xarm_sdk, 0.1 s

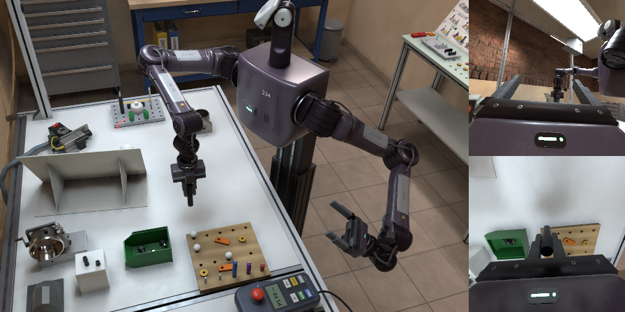R 427 -19 181, 1 5 -100, -90 44 1, 19. L 252 445 318, 45 -69 57, -84 -55 0, 110. Base. Camera 1048 872 1282, -52 -56 -65, -75 66 3
right.set_servo_cartesian([426.9, -19.3, 181.0, 179.5, 2.8, -115.8])
right.set_gripper_position(150)
left.set_servo_cartesian([251.5, 444.5, 318.3, 0.2, -55.5, 122.9])
left.set_gripper_position(850)
base.move(0.0, 0.0, 0.0)

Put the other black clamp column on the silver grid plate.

right.set_servo_cartesian([425.3, -18.9, 181.6, 179.6, 2.8, -115.8])
right.set_gripper_position(80)
left.set_servo_cartesian([250.7, 445.0, 318.4, 0.3, -55.3, 122.8])
base.move(-23.9, -50.2, -5.4)
